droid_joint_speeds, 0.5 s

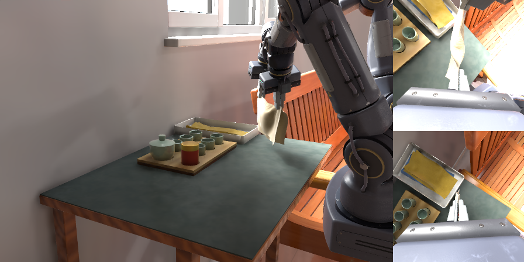R joints -31 17 -24 98 -35 63 74, 477 -262 179, 22 -28 -93, -79 -61 0, 2. L joints -17 29 35 103 -22 43 12, 368 -117 178, 11 -48 -87, -76 -60 23, 2. Torso joints 383. Base. Camera 31 1024 411, 47 -84 -27, -87 -49 0

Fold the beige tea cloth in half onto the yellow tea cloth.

[0.29, 0.09, 0.06, -0.21, 0.12, -0.22, -0.73, 0.98, -0.44, 0.18, -0.31, -0.20, -0.14, -0.18, 0.72, 1.00, 0.000, 0.000, 0.000, 0.000]
